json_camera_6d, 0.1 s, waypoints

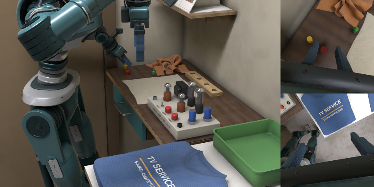R -3 -118 1138, 1 91 42, 5 42 -91, 110. L -66 -150 2051, 52 55 65, 59 32 -74, 40. Base. Camera 1567, -1 -91 -41
{"right": {"position": [-0.003, -0.118, 1.138], "rotation": [0.999, -0.031, 0.043, 0.052, 0.416, -0.908], "gripper": 0.110}, "left": {"position": [-0.066, -0.150, 2.051], "rotation": [0.619, -0.770, 0.153, 0.586, 0.324, -0.743], "gripper": 0.040}, "base": [0.000, 0.000, 0.000]}

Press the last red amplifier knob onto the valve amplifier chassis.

{"right": {"position": [-0.003, -0.118, 1.137], "rotation": [0.999, -0.031, 0.043, 0.052, 0.417, -0.908], "gripper": 0.110}, "left": {"position": [-0.065, -0.143, 2.056], "rotation": [0.624, -0.768, 0.147, 0.581, 0.330, -0.744], "gripper": 0.036}, "base": [0.000, 0.000, 0.000]}
